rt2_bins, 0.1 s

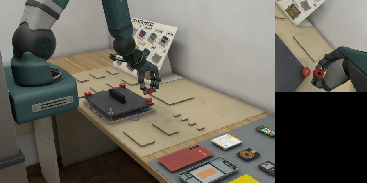R 488 86 104, 4 0 -100, 98 17 4, 21, tips 16 29 124, 24 65 125, 7 65 125. Base. Camera -175 -924 568, 48 80 -36, 85 -53 -3

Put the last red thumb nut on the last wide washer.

0 122 132 127 128 129 131 238 128 128 128 128 128 128 128 128 128 128 128 128
